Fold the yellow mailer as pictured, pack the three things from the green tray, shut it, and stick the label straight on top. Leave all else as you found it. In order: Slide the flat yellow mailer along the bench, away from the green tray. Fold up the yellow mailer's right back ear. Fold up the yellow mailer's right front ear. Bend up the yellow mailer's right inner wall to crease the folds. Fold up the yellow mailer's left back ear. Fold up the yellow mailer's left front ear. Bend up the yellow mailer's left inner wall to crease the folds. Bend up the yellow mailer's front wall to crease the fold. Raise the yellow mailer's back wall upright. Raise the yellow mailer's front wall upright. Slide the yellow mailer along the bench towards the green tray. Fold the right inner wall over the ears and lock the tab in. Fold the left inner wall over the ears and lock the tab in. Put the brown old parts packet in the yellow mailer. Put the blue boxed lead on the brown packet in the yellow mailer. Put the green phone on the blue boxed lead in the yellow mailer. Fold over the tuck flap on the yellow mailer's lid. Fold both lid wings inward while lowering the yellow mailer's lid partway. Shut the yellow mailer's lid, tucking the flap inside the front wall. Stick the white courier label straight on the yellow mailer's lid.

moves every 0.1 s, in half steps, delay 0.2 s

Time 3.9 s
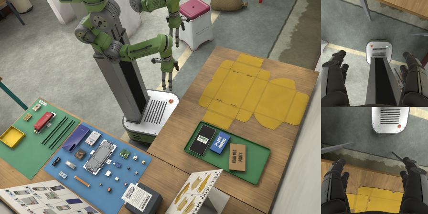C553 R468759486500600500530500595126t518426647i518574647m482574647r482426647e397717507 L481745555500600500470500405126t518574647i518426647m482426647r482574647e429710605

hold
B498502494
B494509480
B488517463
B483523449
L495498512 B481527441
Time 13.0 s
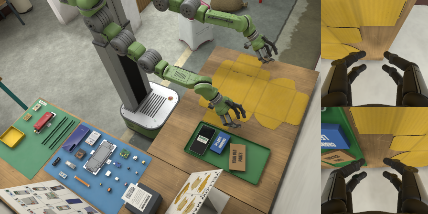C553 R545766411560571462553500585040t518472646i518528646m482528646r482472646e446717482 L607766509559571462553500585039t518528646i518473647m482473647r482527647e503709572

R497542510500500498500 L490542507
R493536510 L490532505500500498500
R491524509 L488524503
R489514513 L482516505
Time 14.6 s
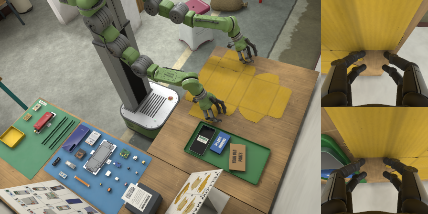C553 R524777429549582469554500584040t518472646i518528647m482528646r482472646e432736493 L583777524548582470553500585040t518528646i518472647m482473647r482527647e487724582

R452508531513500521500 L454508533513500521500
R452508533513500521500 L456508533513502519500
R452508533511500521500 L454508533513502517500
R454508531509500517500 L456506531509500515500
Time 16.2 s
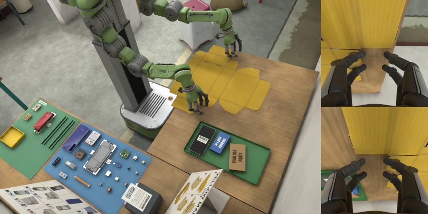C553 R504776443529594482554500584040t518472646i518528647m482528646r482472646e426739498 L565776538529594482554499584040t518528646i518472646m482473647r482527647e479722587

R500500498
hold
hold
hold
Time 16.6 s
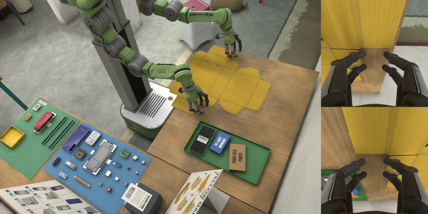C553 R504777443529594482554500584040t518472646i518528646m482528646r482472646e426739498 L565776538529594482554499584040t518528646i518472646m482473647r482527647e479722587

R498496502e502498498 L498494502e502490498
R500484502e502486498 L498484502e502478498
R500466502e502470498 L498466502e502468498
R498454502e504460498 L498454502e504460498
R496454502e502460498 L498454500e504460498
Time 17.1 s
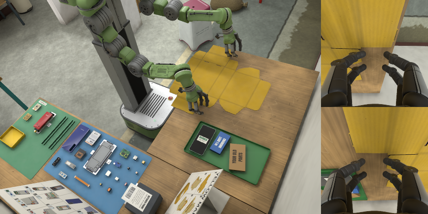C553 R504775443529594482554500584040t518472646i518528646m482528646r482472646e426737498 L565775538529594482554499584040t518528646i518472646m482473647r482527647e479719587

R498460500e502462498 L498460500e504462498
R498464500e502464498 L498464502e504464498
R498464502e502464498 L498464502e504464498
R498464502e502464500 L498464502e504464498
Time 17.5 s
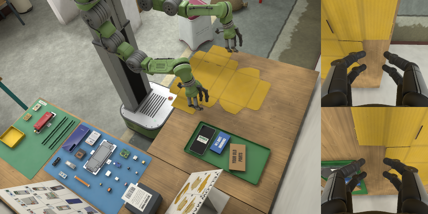C553 R504765443529594482554500584040t518472646i518528646m482528646r482472646e426727498 L565764538529594482554499584040t518528646i518472646m482473647r482527647e479709587

R498470502e500466500 L498470502e504466498
R498484502e500474500 L498484502e504476498
hold
hold
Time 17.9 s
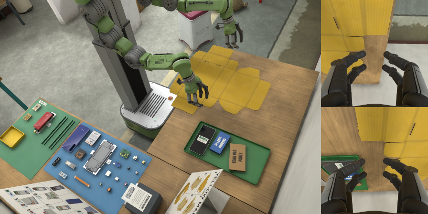C553 R504758443529594482554500584040t518472646i518528646m482528646r482472646e426721498 L565758538529594482554499584040t518528646i518472646m482473647r482527647e479703587

hold
hold
R506532494506500494500 L457506483504500506500
R515562491515502489500 L416518467507500512500
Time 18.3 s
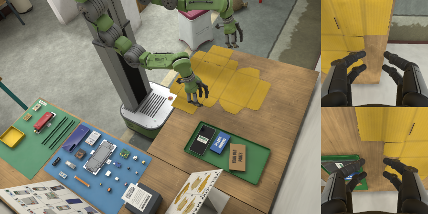C553 R504758443529594482554500584040t518472646i518528646m482528646r482472646e426720498 L565758538529594482554499584040t518528646i518472646m482473647r482527647e479702587

R514550493527504482500 L401522458509500515500
R510518497538504474500 L399522457509500517500
R508500499544502471500 L400524460511500517500
R506494502544502471500 L400524460511500517500
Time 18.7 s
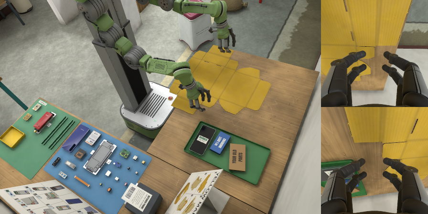C553 R507767442535593492555486583040t518472646i518528646m482528646r482472646e425721495 L551761532522597486554500584040t518528646i518472646m482473647r482527647e473703586

R508492503544504471500 L402524460509502517500
R508494503546504471500 L402524460509502519500
R508492503544502471500 L402522460509500519500
R506494502542502473500 L408520462507500516500
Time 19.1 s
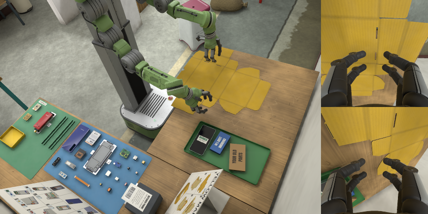C553 R510767443555581520549449570040t518472646i518528646m482528646r482472646e423719487 L529767523511599494554499584040t518528646i518472646m482473647r482527647e467702582

R502496502525502482500 L443512478505500510500
R500496502508502493500
L498498504
hold
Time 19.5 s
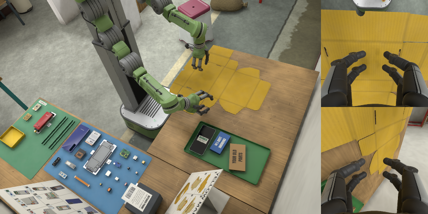C553 R512766443569561539538423552040t518472646i518528646m482528646r482472646e422716480 L511771516500600500554500584040t518528646i518472646m482473647r482527647e464701578

hold
hold
R498498502
R498498504 L500498504
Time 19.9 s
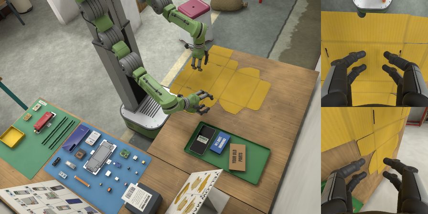C553 R512765443569560540538423551040t518472646i518528646m482528646r482472646e422716480 L511771516500600500554500584040t518528646i518472646m482473647r482527647e464701578

hold
hold
hold
R502512502 L500522504
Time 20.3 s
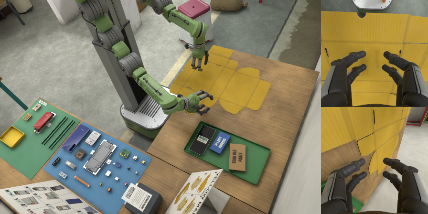C553 R512765443569560540538423551040t518472646i518528646m482528646r482472646e422716480 L511771516500600500554500584040t518528646i518472646m482473647r482527647e464701578

R504526502 L500544504
R506532502 L502544502498500498500
R506530500 L502530502
R502516502 L498516504493500490500
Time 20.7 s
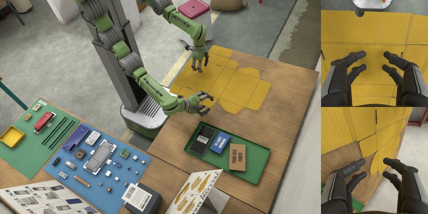C553 R512768443569560540538423551040t518472646i518528646m482528646r482472646e423716479 L511776516500600500554500584040t518528646i518472646m482473647r482527647e464703577

L493510508487500481500
L492510507485500477500i500499501m500499500r500501500
R502498504 L492512507487500479500
R511498517 L496512506491500487500t500500501
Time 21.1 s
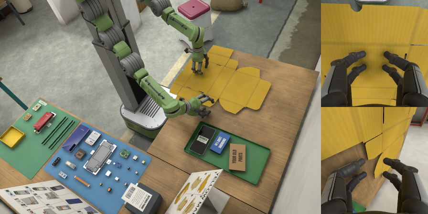C553 R513773443569560540538423551040t518472646i518528646m482528646r482472646e424715478 L511779516508600495554500584039t519528646i518473646m482473647r482527646e461706581

R520498529
R522498535 Li500498502r500501501
R522492535
R510472527
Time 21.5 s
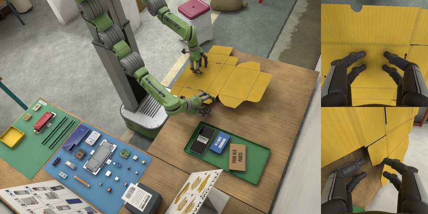C553 R516772448569560540538423551040t518472646i518528646m482528646r482472646e425717481 L510779517518598488554500584039t519528646i518473646m482472646r482528646e456709587

R499452518
R497446518500500500500
R502450524t500501500
R512458531502500502500 Li500497501
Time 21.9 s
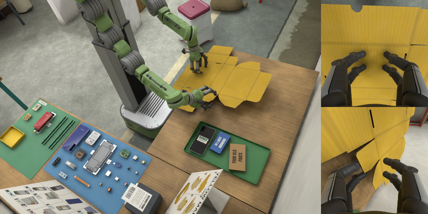C553 R517767452569561539538423551040t518471646i518528646m482528646r482472646e423719485 L510779517518598488554500584039t519528647i518473647m482472646r482528647e456709587

R520468537504500504500t500502500 L500514504502500504500
R529484540506498506500t500503500 L500514502505500508500r500502501
R535502540507498510500 L502512502507500510500
R540518537509500513500 L502512502509500515500t499501500
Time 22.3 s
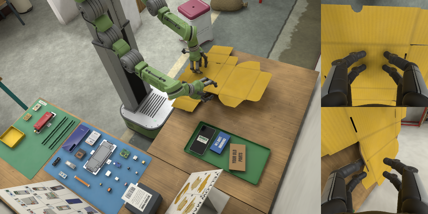C553 R520757460568562540540423550041t518470647i518528646m482528646r482472646e424719490 L510779516516598489554500584039t519528647i518473647m482472646r482528646e457708585

R540530535509500515500 L502512502509500517500i500496501
R536538532507500514500 L502512502509500515500
R530542528507500512500 L500510504507500510500
R521540523505500508500 L498510504505500508500
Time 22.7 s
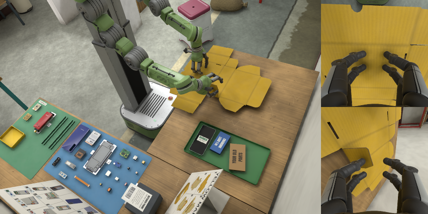C553 R528761467562565544546424546040t518472647i518528646m482528646r482472646e430716489 L511779516507600495554500584039t518528647i518473646m482472646r482528647e461706581

R513536517 L498510504r500501500
R507530512500502502500 Li500496501
R503520508 Lt501501500
hold
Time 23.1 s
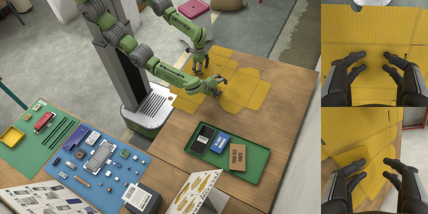C553 R533770471558567547551426543038t518473647i518528646m482528646r482472646e437713488 L511779516501600499554500584039t518528646i518473646m482472646r482528647e464704577

R498498502t500499499 Li500495501
R492468493 Lt500501501i500495502
R483440483500498500500t500498500
R462436465500494498500
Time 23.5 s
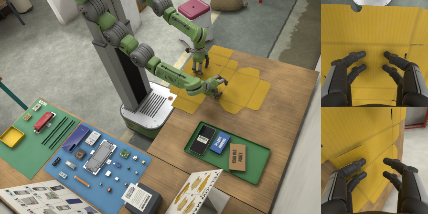C553 R533773472558567546552426543038t518474646i518528646m482528646r482472646e437713488 L511779516501600499554500584040t519528646i518472646m482472646r482528646e464704577

R441448456502492500500
R422466465502488500500
R407482482500482500500 Lt500501500
R401500506500480500500
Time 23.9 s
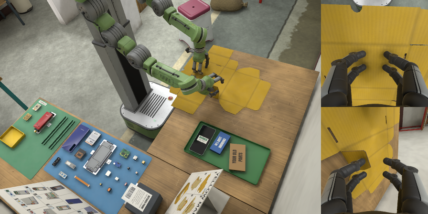C553 R525761466556567548551426544040t518472646i518528646m482528646r482472646e432712486 L511779516501600499554500584040t519528647i518472647m482472646r482528647e465704577

R402508524502478500500
R404514532502476500500 Li500494501
R404514532500476500500
R404514532500478502500e456522525
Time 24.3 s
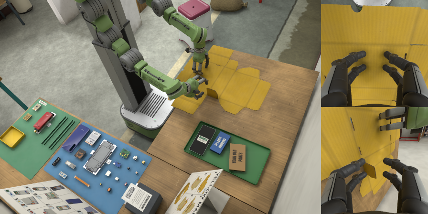C553 R505760466550567555544426551040t518472646i518528646m482528646r482472646e421717488 L511779516501600499554500584040t519528647i518473647m482472646r482529647e465704577

R404514532502478502500e460520526
R404518532502476500500e462510526 Le500504500
R408524530502478500500
R422540527502482502500
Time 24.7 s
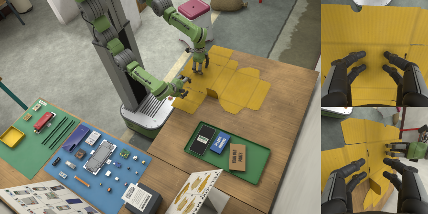C553 R481763473539567563535426558040t518472646i518528646m482528646r482472646e409723497 L511779516501600499554500584040t519528647i518472646m482472646r482528647e465704577

R436558524502484502500 Li500494502
R457568521500488500500
R477566521500492500500 Lr500500501
R500540530 Li500493502
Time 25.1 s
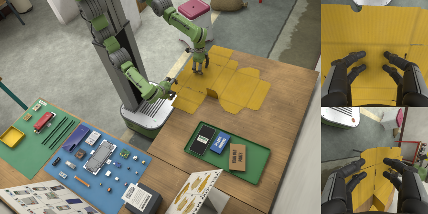C553 R466771478531567567528426561040t518472646i518528646m482528646r482472646e404725501 L511779516501600499554500584040t519528647i518472646m482472646r482528647e465704577

R516510537
R514478529 Lt500500501
R507456514
R507448512
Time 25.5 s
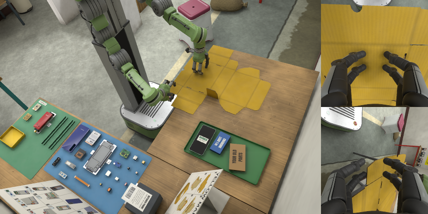C553 R465780484529567568526426562040t518472646i518528646m482528646r482472646e402729504 L511779516501600499554500584040t519528647i518472647m482472646r482528647e465704577

R511450517 Lt499500500r500501500
R516456525r500502500
R522462535 Lt500500499
R525472542r500503500
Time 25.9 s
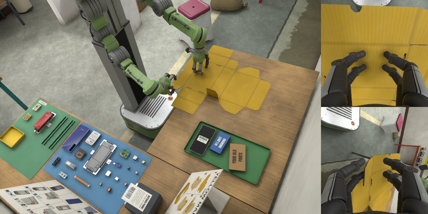C553 R467770488529567568526426562040t518472646i518528646m482528646r482470647e402726507 L511779516501600499554500584040t518528647i518472647m482472646r482528647e465704577

R527484544
R527496544r500504499
R525508544
R522520539
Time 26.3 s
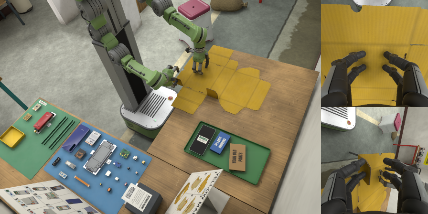C553 R472764496529568568526426562040t518472646i518528646m482528646r482471647e402725510 L511779516501600499554501584040t518528646i518472647m482472646r482528647e465704577

R520528533
R516532525r500502500
R511532519 Li500493501
R505530512 L496510504502500500500
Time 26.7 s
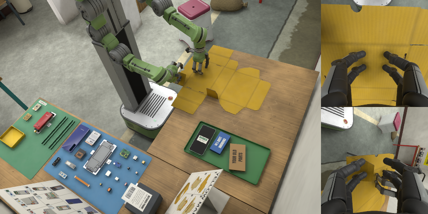C553 R477768504529567568526426562040t518472646i518528646m482528646r482473646e402728513 L511779516501600499554501584040t518528646i518472647m482472646r482528647e465704577

R504524506r500499500
R502514504r500498500 Lr500501500
Rr500497501
Rr500496501
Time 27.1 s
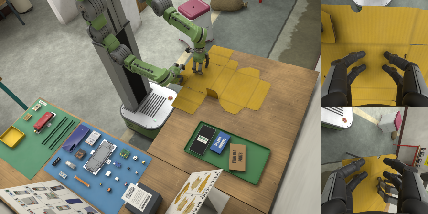C553 R479774507529567568526426562039t518472646i518528646m482528646r482475646e402730514 L511779516501600499554500584040t518528646i518472646m482472646r482528646e465704577

Rt500500501r500495502
hold
Rr500494502
R498496500r500493502 Li500494502r500501501
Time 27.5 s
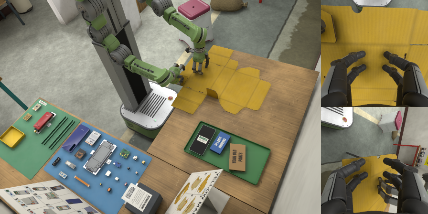C553 R479775507529567568526426562040t518472646i518528646m482528646r482475646e402730514 L511779516501600499554500584040t518528646i518472646m482472646r482528646e465704577

R494468496 Lm500500501
R489440485r500493501
R476438462
R462452439502502500500r500500499
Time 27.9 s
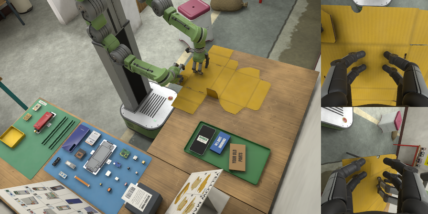C553 R479772507529567568526426562039t518472647i518528646m482528646r482471647e402729514 L511779516501600499554500584040t518528646i518472646m482472646r482528646e465704577

R457474423502516500500r500503499
R457494415500532500500r500504499 Lm500499500
R467512424500544502500
R476526434500552502500 Li500494502
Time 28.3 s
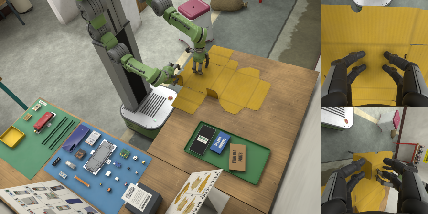C553 R472761495533567567529426560039t518472647i518528646m482528646r482469647e400724511 L511779516501600499554501584040t518528646i518472647m482472647r482528646e465704577

R484544443500552500500
R487560451498548500500
R496570468498530500500
R505570482498512500500 Li500494502
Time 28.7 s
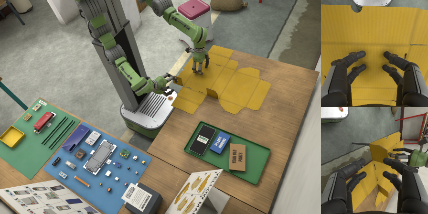C553 R467767479554567551549425545039t518472647i518528646m482528646r482472646e394729514 L511779516501600499554501584040t518528646i518472647m482472647r482528647e465704577

R521544483498504500500
R533512480
R529478488498498500500
R516454499500496500500
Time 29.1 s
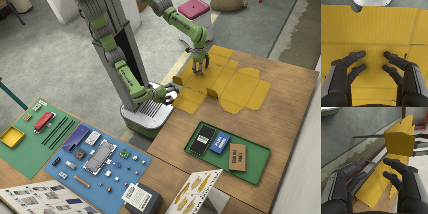C553 R469780473561567543554425539039t518472647i518528646m482528646r482472646e394732513 L511779516501600499554501584040t518528646i518472647m482472647r482528647e465704577

R509440509500490500500
R509438517500484500500
R513440523500478500500r500502500 Lr500500501
R516444529500472500500
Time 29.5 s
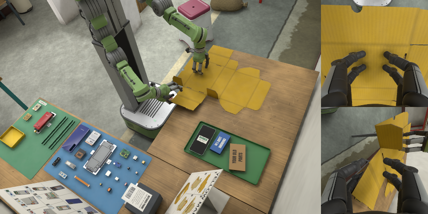C553 R473772472559567545553426541039t518472647i518528646m482528646r482470647e397730510 L511779516501600499554501584040t518528646i518472647m482472647r482528647e465704577

R520450537500470500500r500504499
R523456544500472500500
R527466548500474500500r500505499
R527476548500478500500
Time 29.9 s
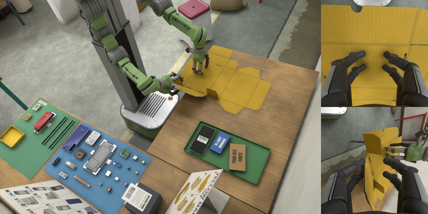C553 R476760478549567555544426550039t518472647i518528646m482528646r482469647e401725506 L511779516501600499554500584040t518528646i518472647m482472647r482528647e465704577

R516486531502488500500r500505500
R501494512
R473500508500498500500r500504500
R453500511496498502500 Li500494501
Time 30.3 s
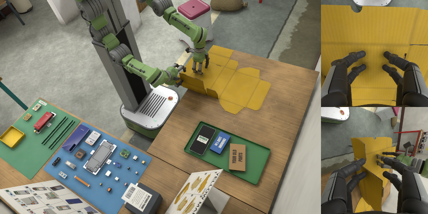C553 R481754487540567562537426557039t518472647i518528646m482528646r482472646e405722506 L511779516501600499554500584040t518528646i518472647m482472647r482528647e465704577

R464490504479490511500 Lr500501500
R492480493465482520500r500501500
R526482502456484527500r500498500
R553492519452494529500r500497500 L500502506500500502500
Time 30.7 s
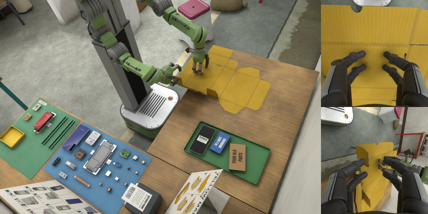C553 R474754488536573559537431563039t518472647i518528646m482528646r482475647e402721509 L511779516501600499554500584040t518528646i518472647m482472647r482528647e465704577

R572502539452504527500 L513464509494498506500m500501500
R583510553452510527500 L537424512485494509500i500496501r500501500
R586522560452512525500 L573424521469490514500i500503500
R580540557457512521500e545504519 L602452531457486521500i500505499e562494528
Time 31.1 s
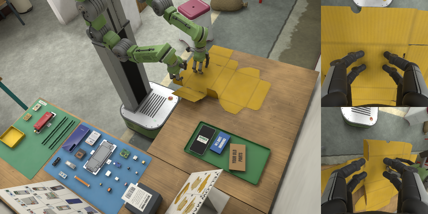C553 R484753490515594531544465583039t518472647i518528646m482528646r482473647e412718510 L512776517499600497554503584044t518528646i518467648m482472647r482528647e465703578

R554572540471508512500e542496527 L616468532452482525500r500499500e580504527
R525594518488504505500 L620476532450482523500
R506566502496502500500 L618488532445484511500
R496524498 L612504533444486500500
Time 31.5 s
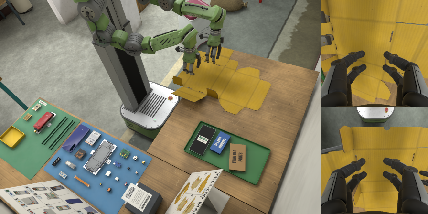C553 R499763500500600501554499584039t518472647i518528646m482528646r482472647e426716517 L532764521486594468542535584041t518528646i518471647m482472647r482529647e477701584

L610516537442486494500
L604518535445484490500
L565514522466488492500
L520506507488496495500
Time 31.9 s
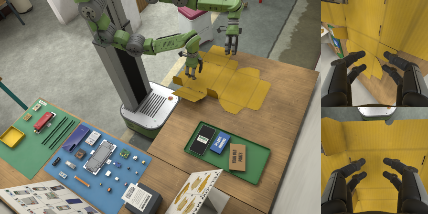C553 R500771501500600500554500584039t518472647i518528646m482528646r482472647e425719518 L559764527486571431532569565041t518528646i518471647m482472647r482528647e495703592

L496502498
hold
hold
hold
